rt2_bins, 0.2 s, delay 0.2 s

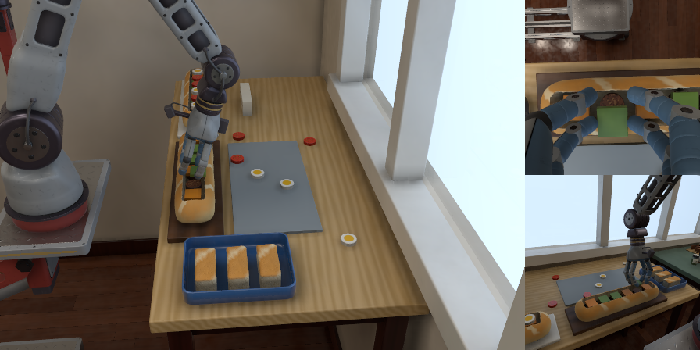R 586 73 111, -30 1 -95, 1 100 0, 31, tips 18 -23 147, 18 24 146, -18 25 147, -18 -26 147. Base. Camera 651 -1032 779, 8 84 -54, 100 -9 0

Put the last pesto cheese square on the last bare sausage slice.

0 127 128 120 128 128 128 192 128 128 128 128 128 128 128 128 128 128 128 128 128 128 128
